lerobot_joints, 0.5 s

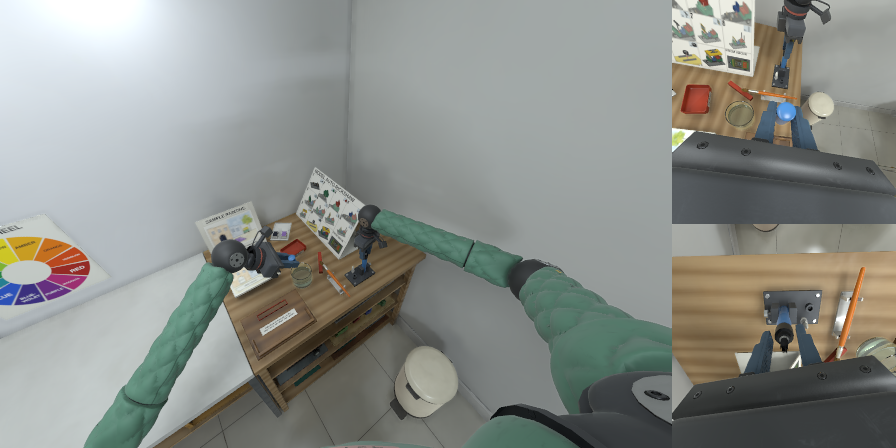R joints 43 41 -61 89 56 -84 5, 781 -271 131, 0 0 -100, -59 81 0, 33. L joints 15 25 -28 118 56 -70 152, 663 19 301, 28 -73 -62, -93 -36 0, 21. Torso joints 946. Base. Camera 145 -18 930, 72 -14 -68, -20 -98 0
{"right_j1.pos": 43.1, "right_j2.pos": 40.7, "right_j3.pos": -60.8, "right_j4.pos": 89.0, "right_j5.pos": 56.2, "right_j6.pos": -84.3, "right_j7.pos": 4.5, "right_grip.pos": 30, "left_j1.pos": 14.7, "left_j2.pos": 24.8, "left_j3.pos": -28.1, "left_j4.pos": 118.3, "left_j5.pos": 55.7, "left_j6.pos": -70.0, "left_j7.pos": 152.4, "left_grip.pos": 19, "t1.pos": 945.7, "forward.pos": 0.0, "left.pos": 0.0, "turn_left.pos": 0.0}

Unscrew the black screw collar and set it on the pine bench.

{"right_j1.pos": 42.9, "right_j2.pos": 40.8, "right_j3.pos": -60.6, "right_j4.pos": 89.2, "right_j5.pos": 56.0, "right_j6.pos": -84.1, "right_j7.pos": 5.5, "right_grip.pos": 17, "left_j1.pos": 14.7, "left_j2.pos": 24.8, "left_j3.pos": -28.1, "left_j4.pos": 118.3, "left_j5.pos": 55.7, "left_j6.pos": -70.0, "left_j7.pos": 152.4, "left_grip.pos": 11, "t1.pos": 945.5, "forward.pos": 0.0, "left.pos": 0.0, "turn_left.pos": 0.0}
